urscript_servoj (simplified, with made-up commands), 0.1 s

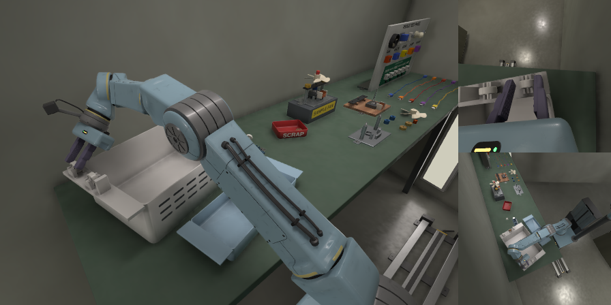R joints -13 51 -10 50 21 110 42, 678 250 1045, -19 74 -65, 97 24 -1, 33. Torso joints 448. Base. Camera 63 280 1387, 64 -54 -55, -64 -77 0
servoj([-0.2312, 0.8842, -0.1736, 0.8663, 0.3684, 1.9173, 0.7303])
rq_move(139)
set_torso([0.448])
set_base([0.000, 0.000, 0.0000])

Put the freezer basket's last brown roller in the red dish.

servoj([-0.2339, 0.8859, -0.1785, 0.8770, 0.3765, 1.9088, 0.7237])
set_torso([0.475])
